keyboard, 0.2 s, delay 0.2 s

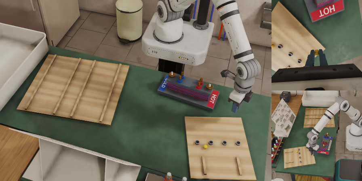R 419 1064 881, 1 100 -1, 64 0 77, 14. Base. Camera 1156, 0 74 68, 100 0 0

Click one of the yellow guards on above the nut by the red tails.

> a28 r7 w40 x14
